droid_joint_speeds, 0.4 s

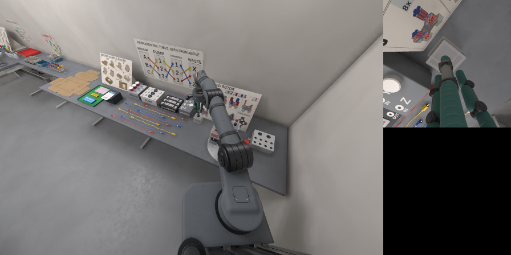R joints 3 -12 75 31 -26 89 19, 730 77 903, 0 0 -100, -59 -81 0, 31. Torso joints 805. Base. Camera 15 166 1632, 61 -3 -79, -5 -100 0

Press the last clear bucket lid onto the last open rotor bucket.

[-0.01, 0.01, 0.08, -0.02, 0.01, -0.06, 0.03, 0.76, 0.000, 0.000, 0.000, 0.000]
